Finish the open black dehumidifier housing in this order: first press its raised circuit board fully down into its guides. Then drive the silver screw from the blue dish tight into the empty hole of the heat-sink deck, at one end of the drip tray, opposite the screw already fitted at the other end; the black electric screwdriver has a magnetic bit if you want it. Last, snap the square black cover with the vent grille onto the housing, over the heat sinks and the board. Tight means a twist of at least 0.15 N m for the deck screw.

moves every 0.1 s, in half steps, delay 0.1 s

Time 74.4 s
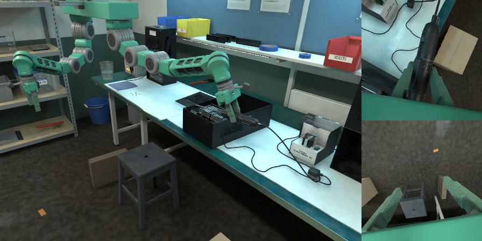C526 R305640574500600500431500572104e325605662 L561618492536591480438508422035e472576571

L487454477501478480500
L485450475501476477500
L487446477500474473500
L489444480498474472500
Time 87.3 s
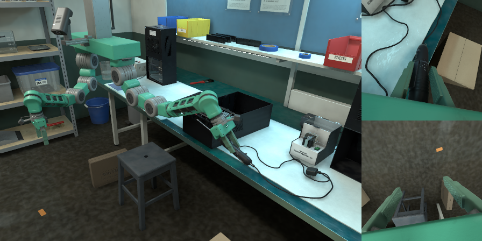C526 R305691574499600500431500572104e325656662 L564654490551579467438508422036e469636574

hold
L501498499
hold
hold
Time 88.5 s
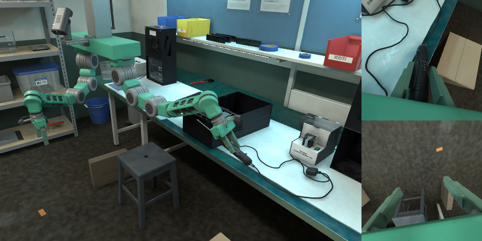C526 R305691574500600500431500572104e325656662 L564654490551579467438508422036e469636574

L501506499
L501514499
L501522499499500501500
L500522497
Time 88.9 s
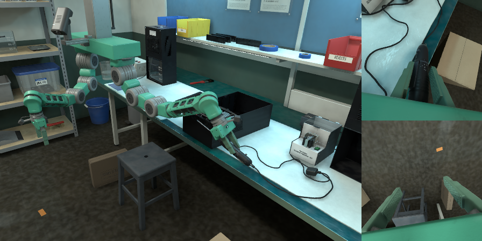C526 R305691574500600500431500572104e325656662 L564655490551579468438508422036e469636574

L500522497500502503500
L503522497
R503500497 L503524497503500503500
L503526497503500503500
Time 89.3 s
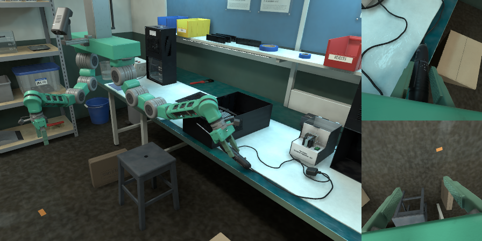C526 R305691574499600500431500572104e325656662 L564660490550580467438507422036e469638575

L503532497504500504500
L504540499504500507500
L504538499505500509500
L501538501508500509500
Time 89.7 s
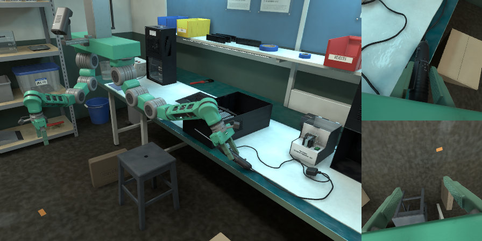C526 R305691574500600500431500572104e325656662 L564663490550581468438507422037e468639575

L500540503508500509500
L499536501507500510500
L497530503508500512500
L497524503508500512500
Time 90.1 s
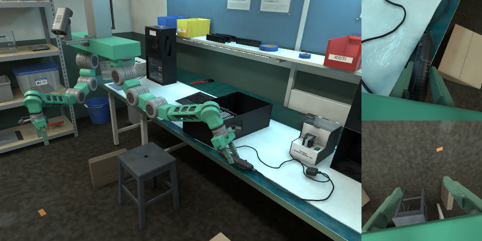C526 R305691574500600500431500572104e325656662 L564668490547583471438507422037e469637574

L497514500509500513500
L496514501511500515500
L496512501511500515500
L496508501509500513500
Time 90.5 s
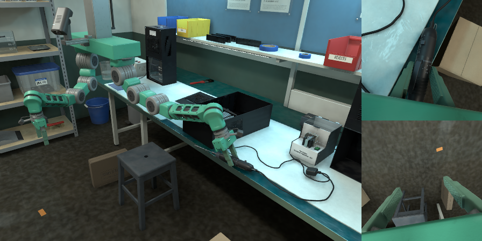C526 R305691574500600500431500572104e325656662 L564671491541588475438507422037e472631572

hold
L496506501505500506500
hold
hold
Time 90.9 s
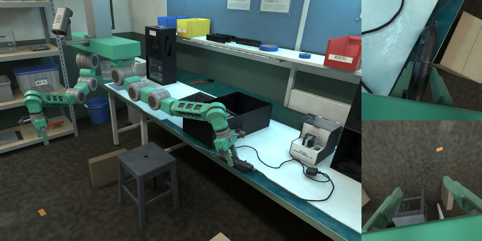C526 R305691574500600500431500572104e325656662 L563671491537590479438507422037e473624571

hold
L497502500498500504500
L497500500495500507500
L497498500494502508500
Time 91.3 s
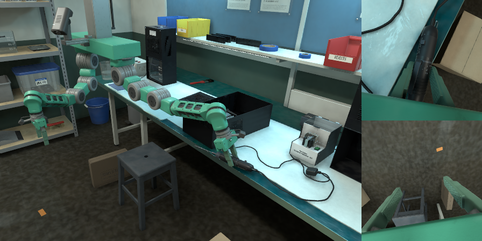C526 R305691574500600500431500572104e325656662 L563671491537590479439507421037e473624571

L497496500494502508500
L497496500494500508500
L496496498493500507500
L494496500493500507500
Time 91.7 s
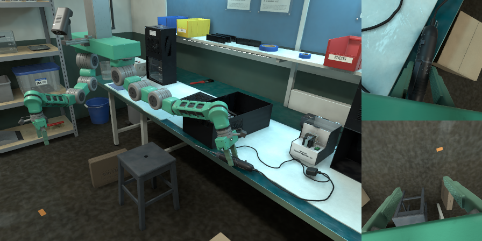C526 R305691574500600500431500572104e325656662 L563671491532591475438500422037e475624572

L497496500493500507500
L497496500493500507500
L499496501493500507500
L497496500491500505500
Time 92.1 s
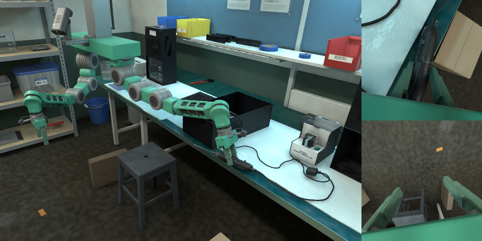C526 R305691574500600500431500572104e325656662 L562671491528591470438493422037e475625573

L497496500493500504500
L499496499493500504500
L500496500494500505500
L500496500494500505500
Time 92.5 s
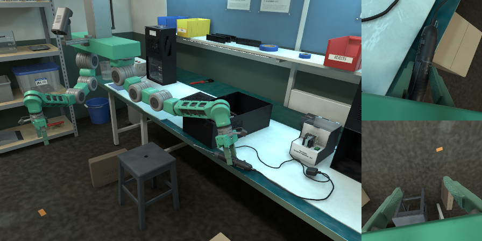C526 R305691574500600500431500572104e325656662 L562671491525590465438488422037e476628575

L500496500496500504500
L500496500496500504500
L500500497496500504510
L500500497496500501508
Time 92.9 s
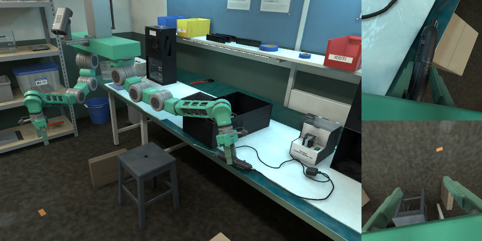C526 R305691574500600500431500572104e325656662 L561671491522590462439483423037e476628576

hold
hold
L499504501501500501507
L500504503506500497500
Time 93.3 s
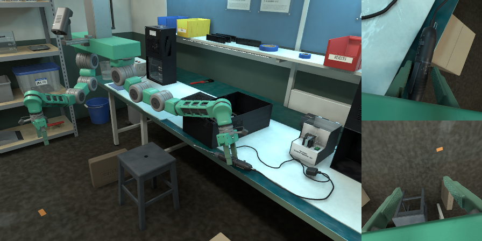C526 R305691574500600500431500572104e325656662 L562671491522589461439481423047e476629576

L500502503510500493500
L500500503513498491500
L500498503515498489500
L501496504515500489500
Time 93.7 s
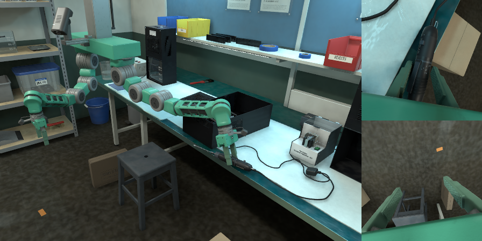C526 R305691574500600500431500572104e325656662 L562671491525591466438487422047e476628575

L501498504516500491500
L501498504516500491500
L500500503515500489500
L500500503515500489500
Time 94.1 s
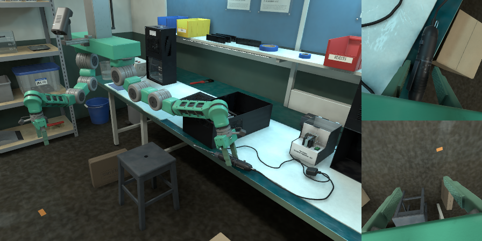C526 R305691574500600500431500572104e325656662 L562671492531592475438500421052e474625572

L500498503515500489500
L501498504513498491500
L503498503512498492500
L500502503509500495500
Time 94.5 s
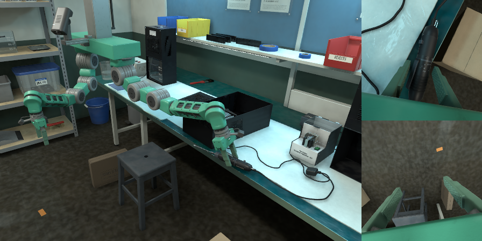C526 R305691574500600500431500572104e325656662 L562670492538591484439511422052e472624570

hold
hold
L500500500
hold
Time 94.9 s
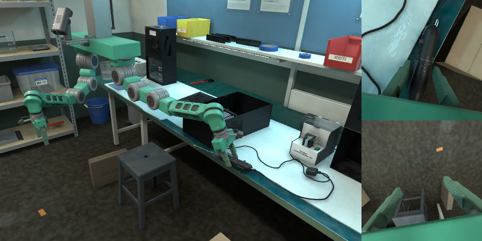C526 R305691574500600500431500572104e325656662 L562671493540591487439516422052e472623569

L501502499
L499506499499500499500
L500508500497502497460
L499506501499502499460
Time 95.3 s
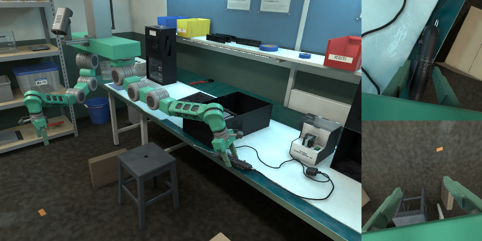C526 R305691574500600500431500572104e325656662 L562671493540591487439516422052e472624569

L500502500500500500460
L501498499
L500500497500500500460
L499502499500500500490
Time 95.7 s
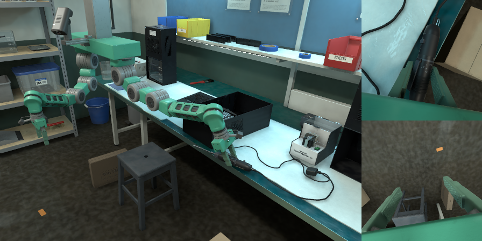C526 R305691574500600500431500572104e325656662 L562671493540590486439516422040e471625570

L500500500499500499490
L500498503500500500490
L501498501500500500490
L501496501500500500490
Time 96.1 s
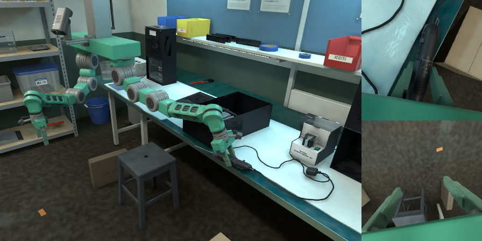C526 R305691574500600500431500572104e325656662 L562672493541590486439515422037e471626570

L501498499500500500490
L501496501500500500490
L501496501500498500490
L501496501500498500490
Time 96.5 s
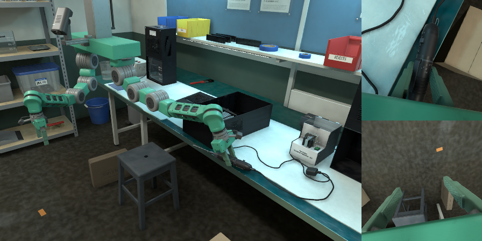C526 R305691574500600500431500572104e325656662 L562672493540590486438515423036e471626570

L501496499
hold
hold
hold
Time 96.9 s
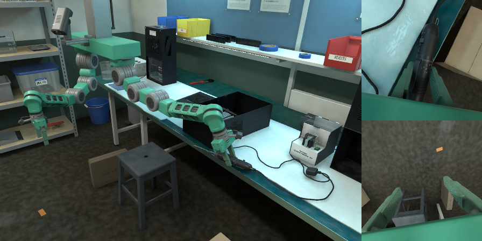C526 R305691574500600500431500572104e325656662 L562672493540590486439515422035e471626570

hold
hold
hold
L502496496
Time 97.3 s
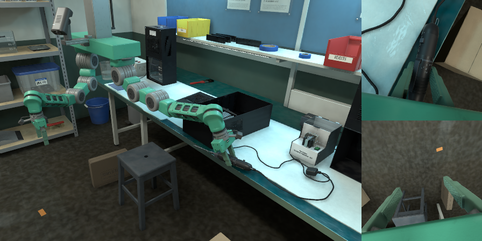C526 R305691574500600500431500572104e325656662 L562672493540590486439515422035e471626570

hold
hold
hold
hold
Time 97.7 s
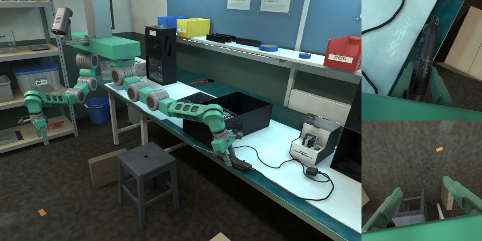C526 R305691574500600500431500572104e325656662 L562672492540590486439515422035e472625569

hold
hold
hold
hold
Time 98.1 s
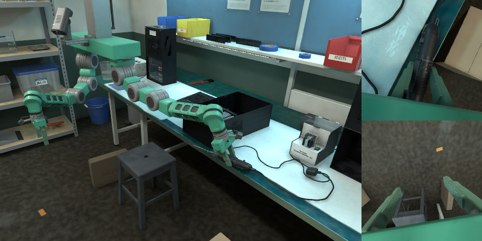C526 R305691574500600500431500572104e325656662 L562672492540590486439515422035e472625569

hold
hold
hold
hold
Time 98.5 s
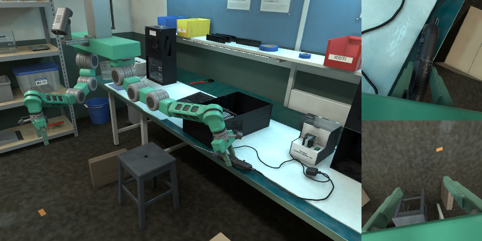C526 R305691574500600500431500572104e325656662 L562672492540590486439515422035e472625569

hold
hold
hold
hold
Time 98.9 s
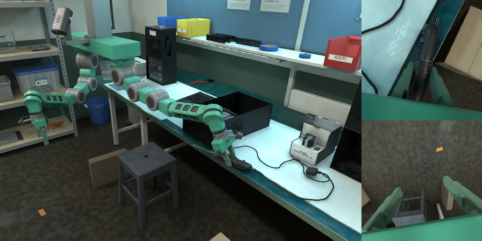C526 R305691574500600500431500572104e325656662 L562672492540590486439515422035e472625569

hold
hold
hold
hold
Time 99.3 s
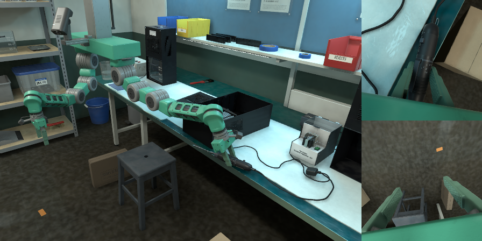C526 R305691574500600500431500572104e325656662 L562672492540590486439515422035e472625569

hold
hold
hold
hold
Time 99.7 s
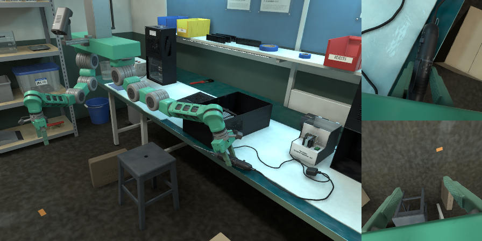C526 R305691574500600500431500572104e325656662 L562672492540590486439515422035e472625569

hold
hold
hold
hold
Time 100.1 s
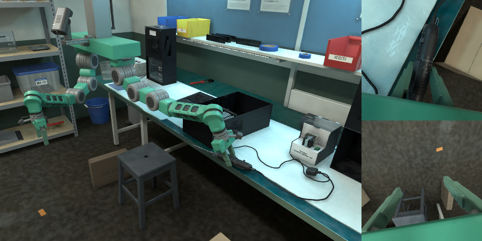C526 R305691574500600500431500572104e325656662 L562672492540590486439515422035e472625569

hold
hold
R501494499 L500490500
R501484499e500482500 L500480500e499488501
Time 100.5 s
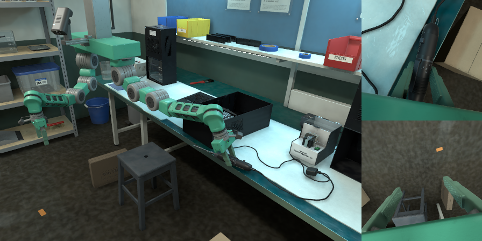C526 R305691574500600500431500572104e325656662 L562672492540590486439515422035e472625569

R501472499e500468500 L501466499e499472501
R501460499e501458501 L503454497e500456500
R501454499e500454500 L503444497e500452500
R501442499e499448499 L501436499e500448500
